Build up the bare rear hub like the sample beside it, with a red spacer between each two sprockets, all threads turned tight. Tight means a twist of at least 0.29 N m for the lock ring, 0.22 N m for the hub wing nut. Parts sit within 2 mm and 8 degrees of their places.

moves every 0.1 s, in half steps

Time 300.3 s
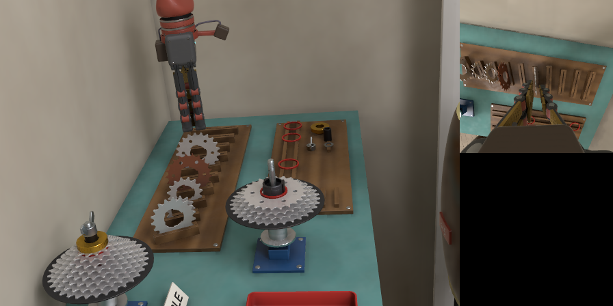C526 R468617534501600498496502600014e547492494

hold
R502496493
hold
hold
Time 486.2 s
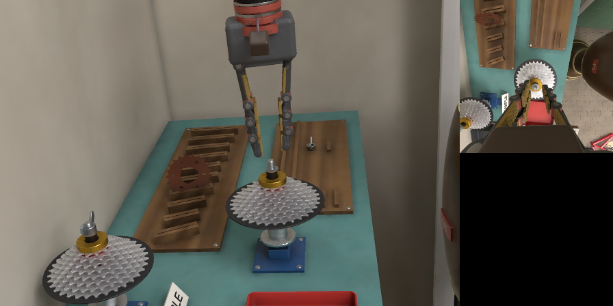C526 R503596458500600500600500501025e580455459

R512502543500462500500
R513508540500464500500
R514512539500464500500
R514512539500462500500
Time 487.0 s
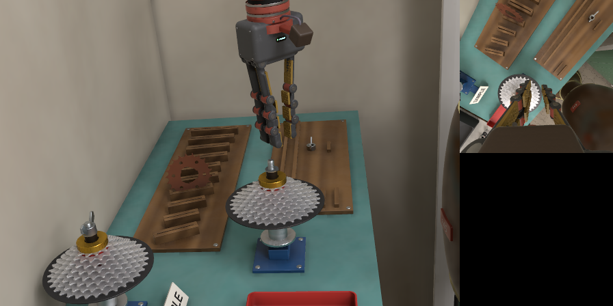C526 R508601476500600499584500555025e579457465

R513512540501462502500
R514512539500462500500
R513512538500464500500
R511512539503464500500
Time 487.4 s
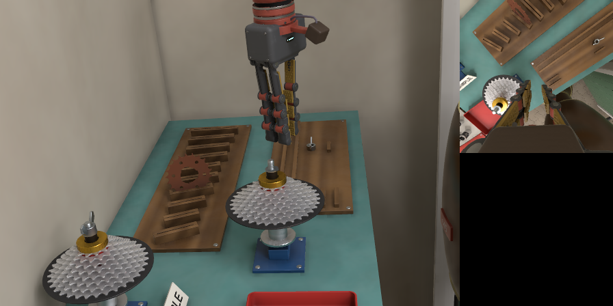C526 R510604483500600499568501574025e578458468

R514512539503464500500
R514512539500464500500
R513512538500462500500
R511512539500462500500
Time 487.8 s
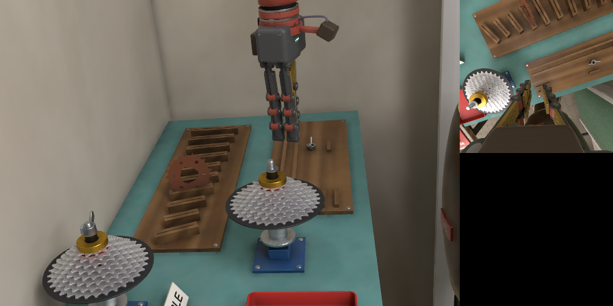C526 R512608492500600499545501589025e576459471

R511512539501464502500
R511512539503464500500
R514512539502462499500
R513512538500462500500
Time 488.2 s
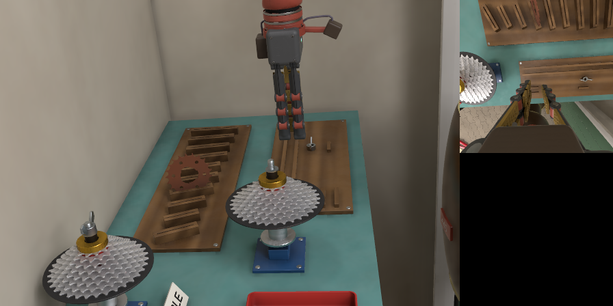C526 R515611501500600500514500599025e575461476

R513514538501464502500
R513514538503464500500
R513512538502464499500
R513510538500464500500
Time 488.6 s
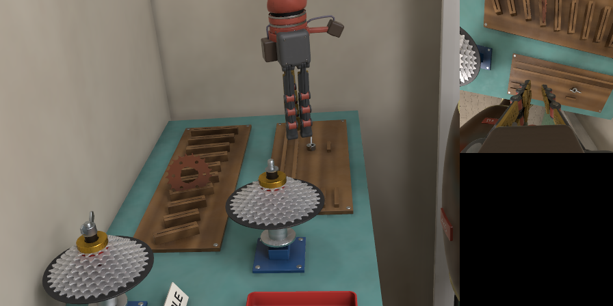C526 R517615509500600500489500599025e573463480

R513512538500464500500
R513512538501462502500
R513512538501462502500
R513512538503464500500
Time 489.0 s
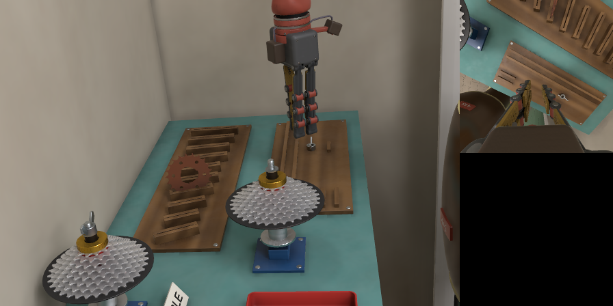C526 R519618519500600499458501591025e572465486

R512512536502464499500
R512510536502464499500
R512512536501464502500
R513512538501462502500
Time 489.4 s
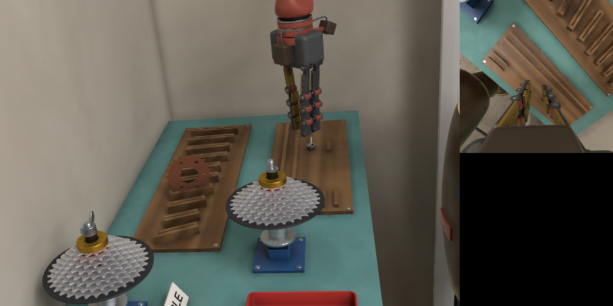C526 R522622527500600500435500576025e571467491

R513512538500462500500
R512512536502464499500
R512510536503464500500
R512512536501464502500
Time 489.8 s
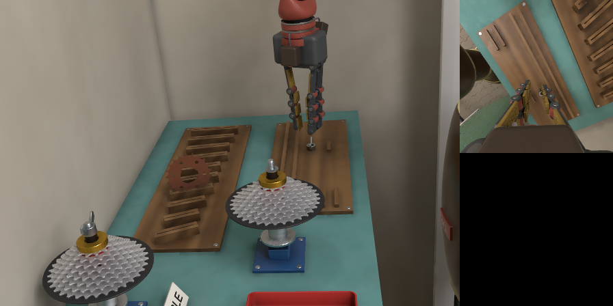C526 R524625536500600500416500554025e570470496

R513512538501464502500
R512512536502464499500
R511512532502464499500
R509514526501468502500
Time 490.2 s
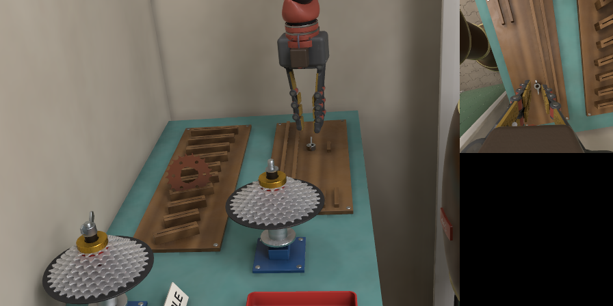C526 R526628544500600500404500529025e569473502

R506520515501480502500
R505520504502490499500
R504512499
hold
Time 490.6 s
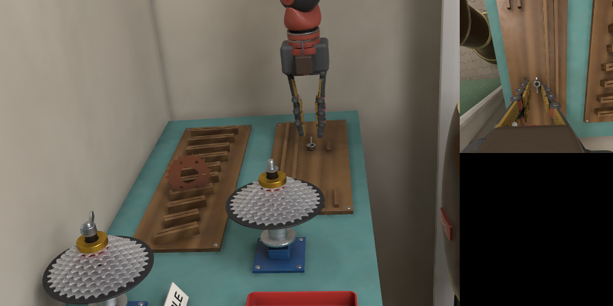C526 R527633546501600500402501519025e568476505

R502496499501500502500
hold
hold
hold
hold
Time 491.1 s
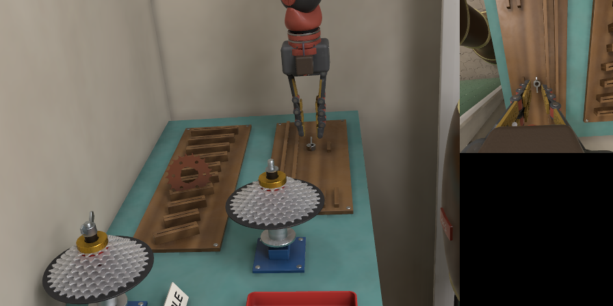C526 R527633546500600500402500519025e568476505

R501496494
hold
hold
hold
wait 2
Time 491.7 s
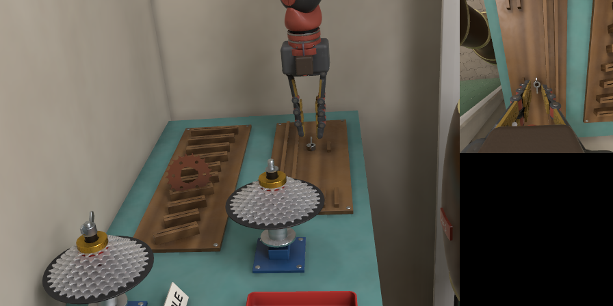C526 R527633546500600500402500519025e568476505

hold
R500512497
R500528497
R500534497
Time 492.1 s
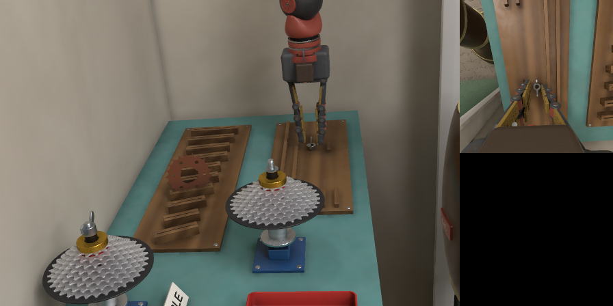C526 R527637546500600500402500519025e566478506

R500528500500500500500
R502514499
hold
R502496496
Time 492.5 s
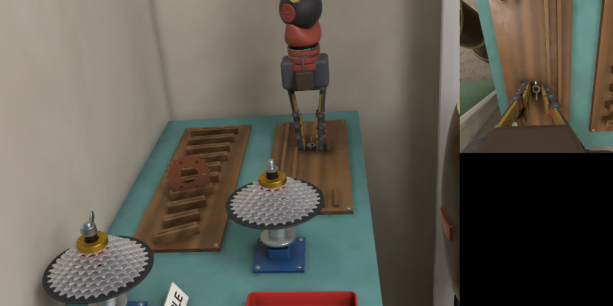C526 R527640546500600500402500519025e564481508

R502498496500500500490
hold
hold
R502496499
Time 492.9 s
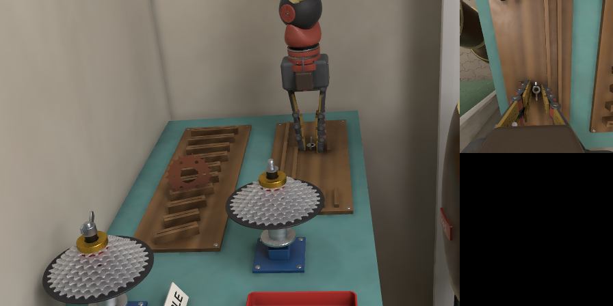C526 R527641546501600500402501519022e564481508

hold
hold
R502496499500500500495
hold
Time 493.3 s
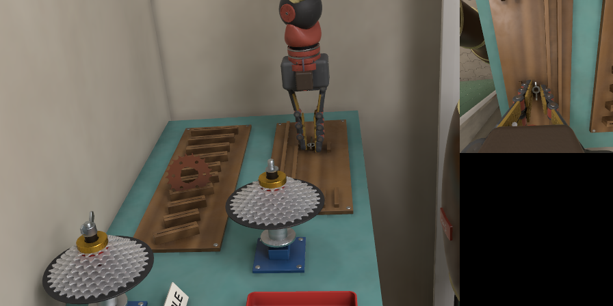C526 R527641546501600500402501519017e564481508

R502494499
R502478496
R499462488500498500500
R490452460500494500500
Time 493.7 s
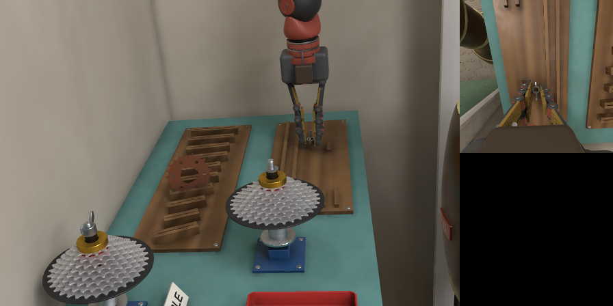C526 R526636544500600500402500518017e566479506

R483452430500490500500
R477452412500490500500
R476454408498490501500
R475454406498488501500
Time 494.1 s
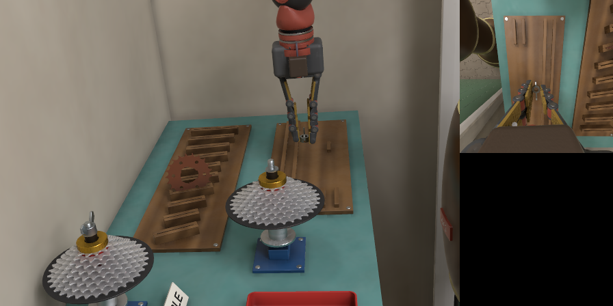C526 R521626525500600501401500510017e568470493

R476454408497488500500
R475454406497488500500
R475454406496488501500
R475454406497490500500
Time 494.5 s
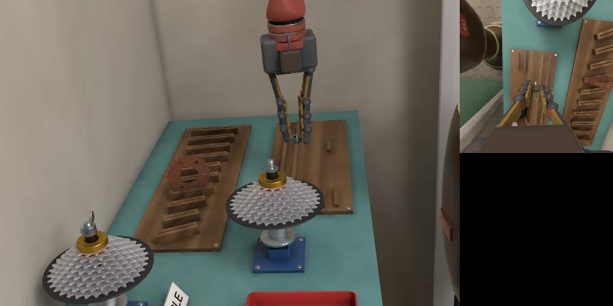C526 R515616505500600501400500501017e571464480

R475454406497490500500
R475454406497488500500
R473454408497488500500
R473454408498488501500
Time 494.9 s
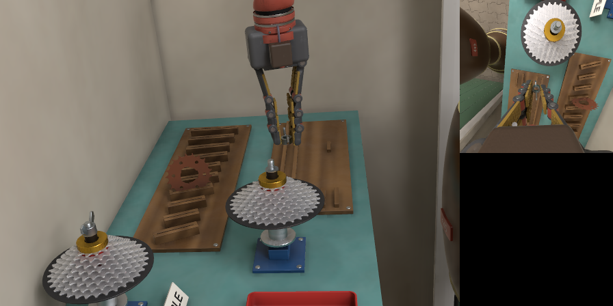C526 R509607484501600501400501493017e575459469

R476454408496488501500e515490464
R476454408496490501500e513492468
R475454409497490500500e507492472
R475458416497490500500e499492476
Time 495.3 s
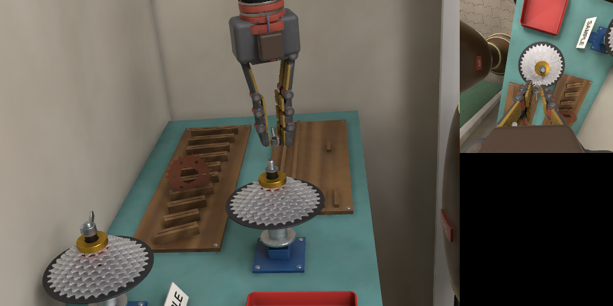C526 R504597464500600501401500484017e579456461

R479468428497490500500e496496481
R485492454e486504488
R493514478497496500500e476510495
R500516493e482508499
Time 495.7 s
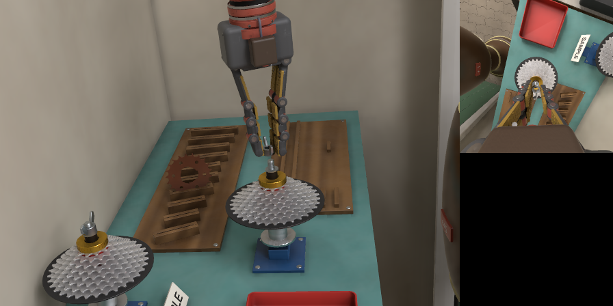C526 R501597455501600500402501480017e578456458

Re491504502
hold
hold
hold
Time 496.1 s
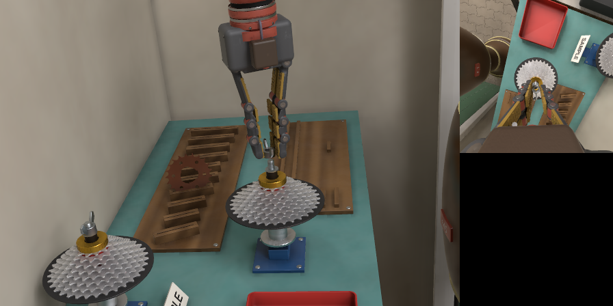C526 R501597455501600500402501480017e577456458

hold
R501498504
R502498506
hold
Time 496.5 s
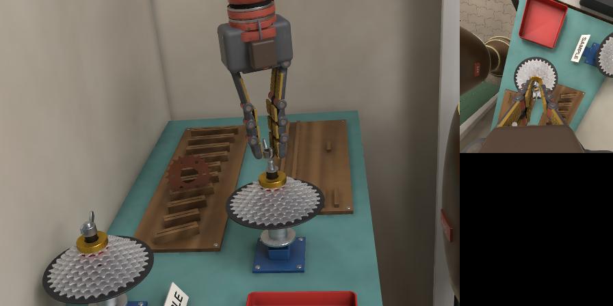C526 R501597455501600500402501480017e577457458

hold
hold
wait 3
R502500503
R505504504
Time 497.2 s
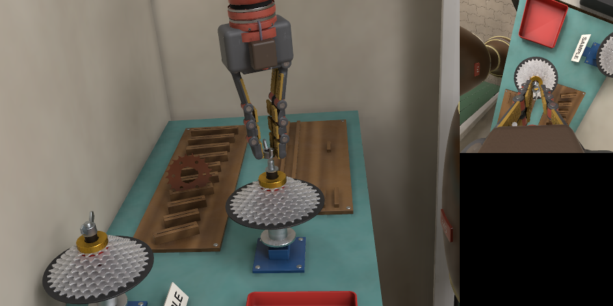C526 R501598455501600500402501480017e577457458

R505506504
R504508502
R501508502
R501508502
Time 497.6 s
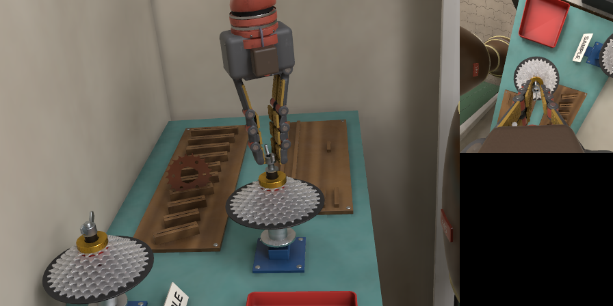C526 R501600455501600500402501480017e576457458

R502508503
R502506503
hold
hold
R501498502
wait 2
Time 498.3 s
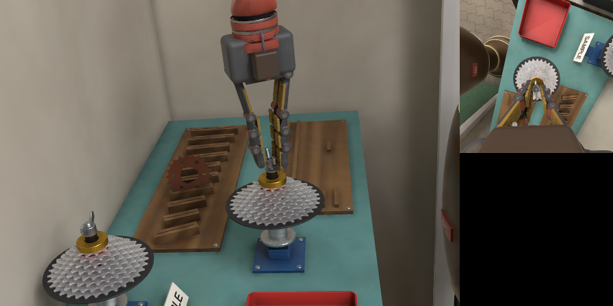C526 R502601455501600500402501480017e575458458

hold
R501498502500500500510
R501498502500500500507
hold
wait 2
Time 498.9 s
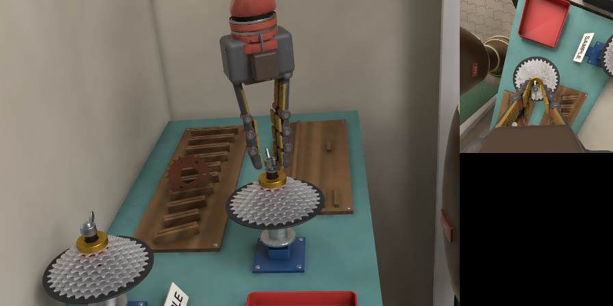C526 R501602455501600500402501480024e574458458

R504496502
R504488502
R504470502500500503500
R492464499500500503483
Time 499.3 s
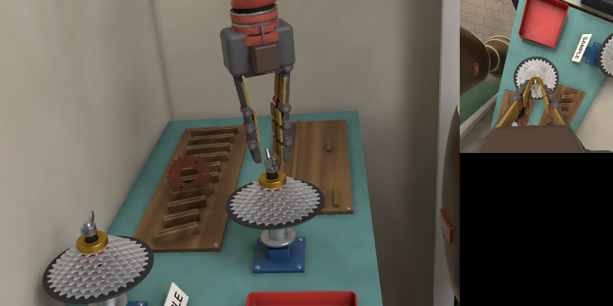C526 R501598455500600500402500480023e577457458

R464478495501500502500
R450496493
R469502496
R493500500
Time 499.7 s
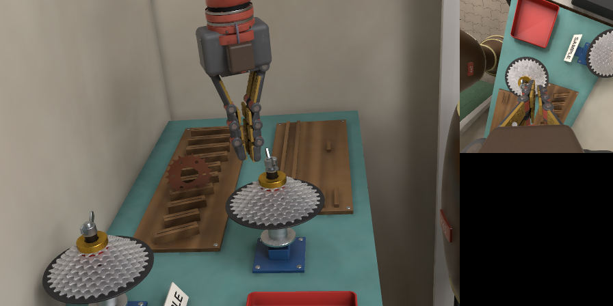C526 R493597454500600500402500480005e572458457

hold
R507494502498500501495
hold
hold
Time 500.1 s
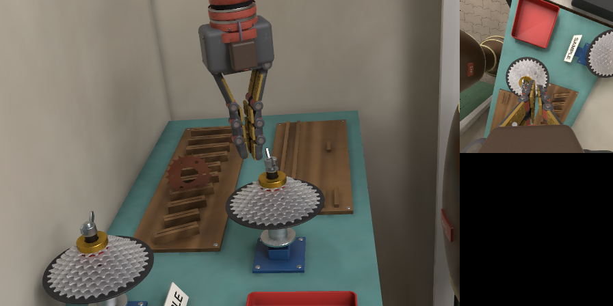C526 R494597454500600500402500480002e573458457

hold
R502502503
R504512502
R505518514
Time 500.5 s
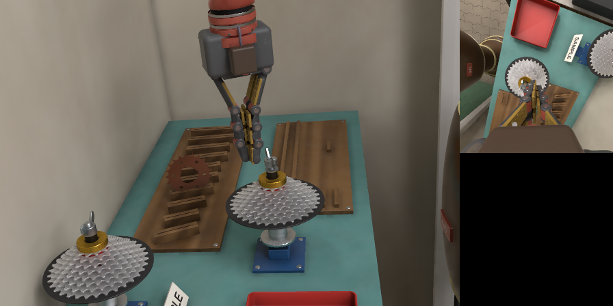C526 R494599454500600500402500480000e572458457

R507512542500498500500
R515502561500496500500
R532496553501496502500
R548496527501494502500
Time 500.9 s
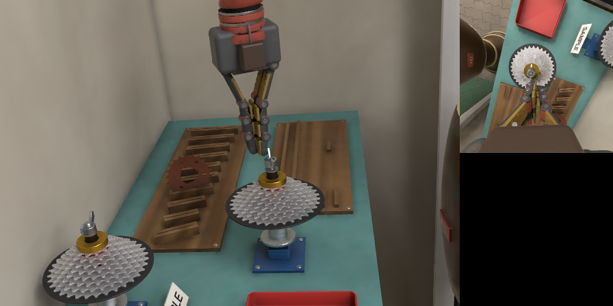C526 R498600465499600500403499477000e573458461

R555496494
R552498466502496499500
R539498441502494499500
R520498430499494498500
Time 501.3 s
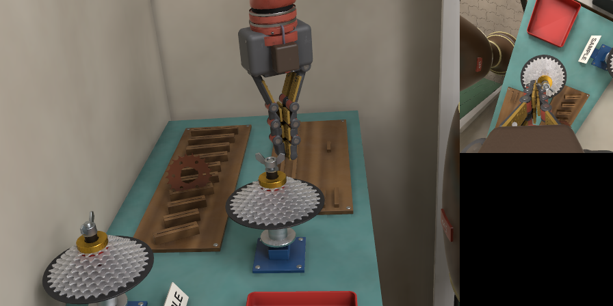C526 R508600456499600501404499473000e580456458

R497498432499496498500
R475498446500496500500
R457498472498494501500
R450498503497494500500
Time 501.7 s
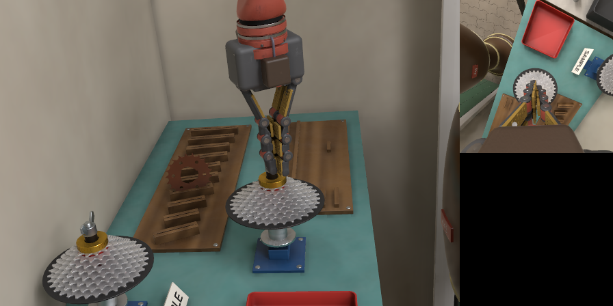C526 R502601446500600501405500470000e576457455

R450496533497496500500
R460496557498496501500
R478496571500494503500
R501496572
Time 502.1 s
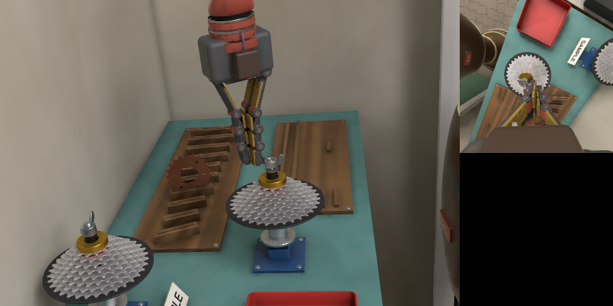C526 R494601458500600500406500467000e570459458

R525496556501496502500
R544496535501494502500
R555498507
R557498480500496500500
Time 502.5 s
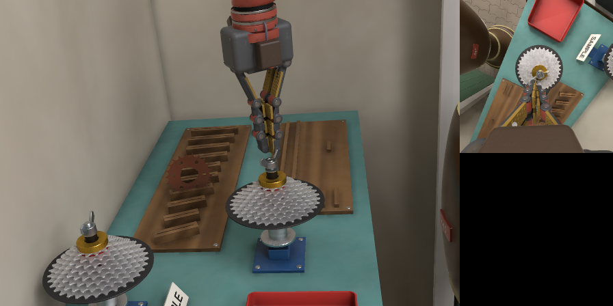C526 R501600464499600500407499464000e576457461

R549498451502494499500
R534498435502494499500
R509498431499496498500
R486498441499496498500
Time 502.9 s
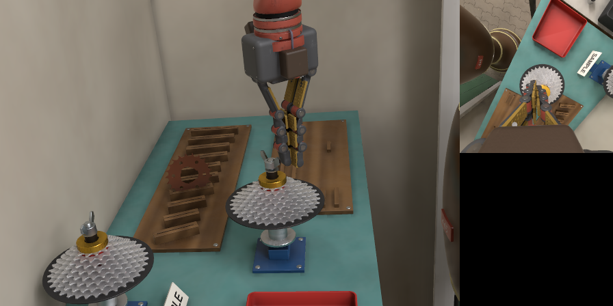C526 R508601451499600501408500461000e581456457

R464498462499494498500
R453498490497494500500
R444498522498496501500
R450496547498496501500
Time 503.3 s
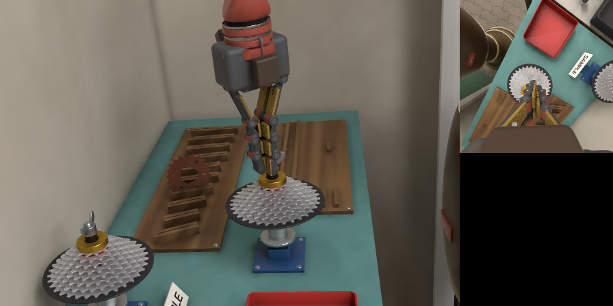C526 R499601448500600501410501457000e573458455

R466496565498494501500
R487496572
R514498562501496502500
R535496544501494502500
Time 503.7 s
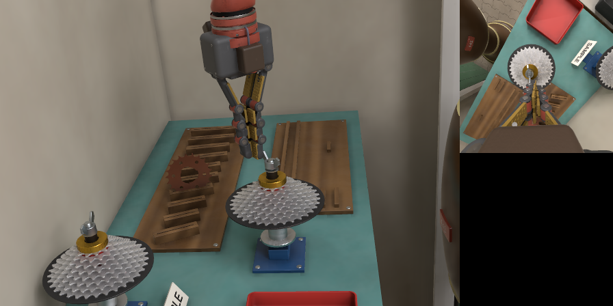C526 R494601462500600500411500454000e571459460

R553498518
R559498489500496500500
R556498461500494500500
R544498442502494499500
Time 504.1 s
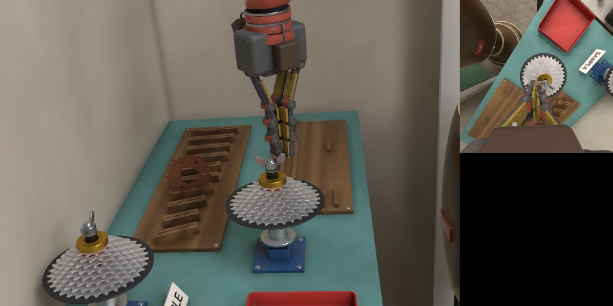C526 R506601460499600500413499451000e579456459

R523498433502496499500
R498500437499496498500
R473498453499494498500
R454498479
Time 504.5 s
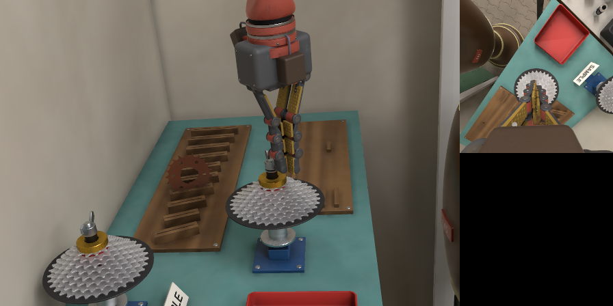C526 R506601447500600501415501448000e578457455

R446498511498496501500
R445496536497494502500
R456496558498494501500
R474496569498496501500
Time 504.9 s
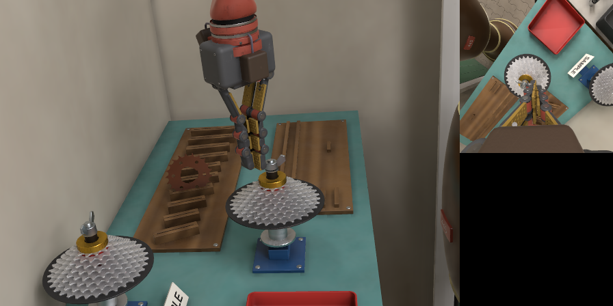C526 R494601455500600500417500444000e570459457

R501496564500496503500
R525496551501494502500
R549498526
R560498500501496502500
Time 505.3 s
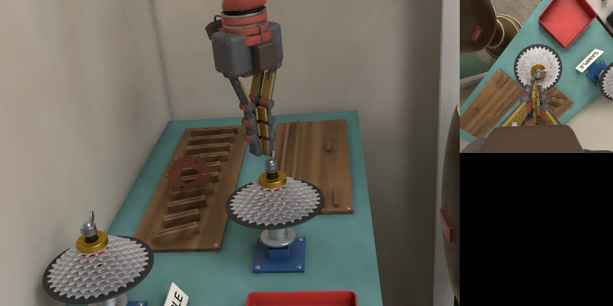C526 R500601463500600500419500442000e573458461

R562498473500494500500
R551498452502494499500
R533498438502496499500
R511500434499496498500
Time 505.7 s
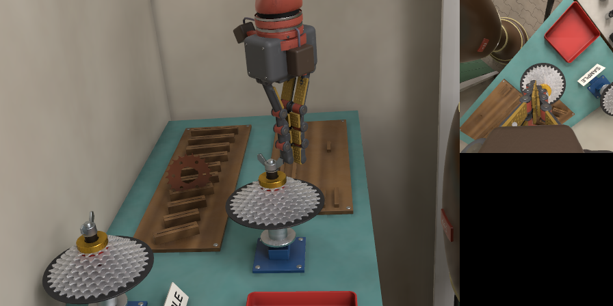C526 R509601453499600501421500439000e581456457

R483498448499496498500
R460498470499494498500
R444498499498494501500
R439496525497496502500
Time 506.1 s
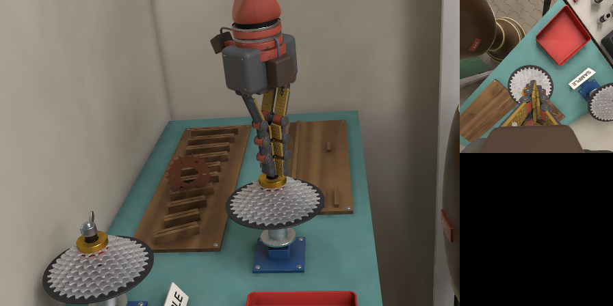C526 R500602448500600501423501436000e574458455

R447496549498496501500
R462496553498496501500
R484496532
R499488508
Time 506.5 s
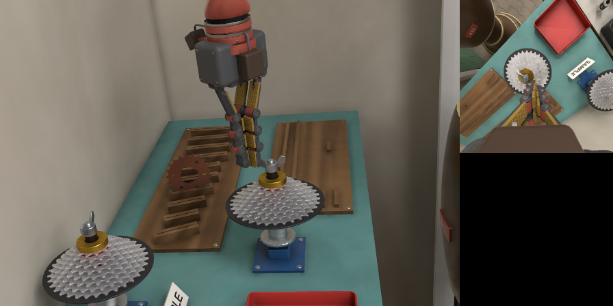C526 R493602456500600499425500434000e569460458

R504472499
R517466500501494502530
R547478503501478502500
R560492503500462500500
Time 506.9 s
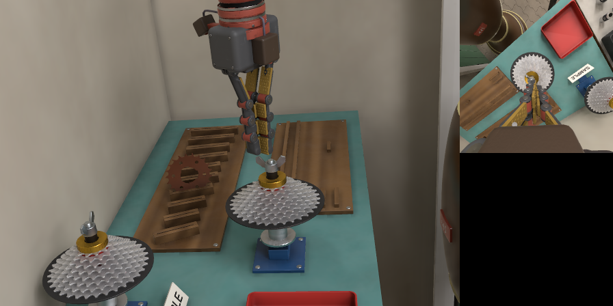C526 R499597456499600500433500426000e575457458

R538496501500452500500
R510498500500446500500
R498500501500444497500
R500498503500454497500
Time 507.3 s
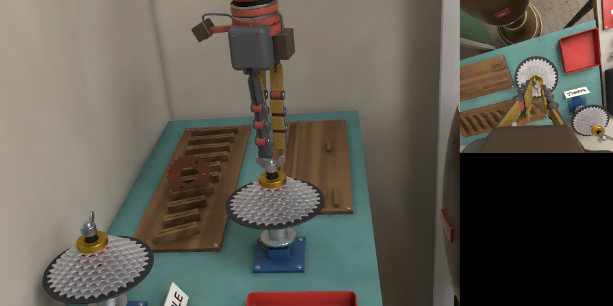C526 R502597455500600500463500407020e578456458

R501496502500476500500
hold
hold
hold
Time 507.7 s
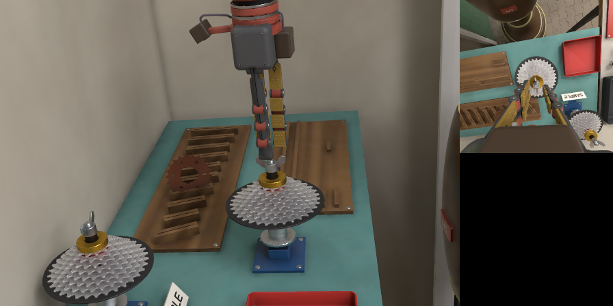C526 R502597455500600500473500404030e578456458

hold
hold
hold
R504496502
hold
